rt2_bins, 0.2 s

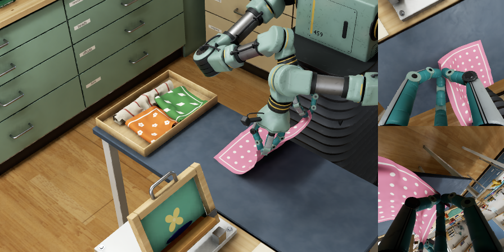R 362 95 119, 17 59 -79, 11 78 61, 0, tips 0 -8 144, 7 3 144, -5 2 142. L 591 109 147, 18 -13 -97, 8 -99 14, 0, tips 0 9 145, 6 -3 142, -5 -4 143. Base. Camera 1591 826 1324, -53 -53 -66, -68 73 -5

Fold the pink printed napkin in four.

0 128 123 125 130 130 125 255 128 128 128 128 128 128 128 128 128 128 120 125 128 127 133 255 128 128 128 128 128 128 128 128 128 128 128 128
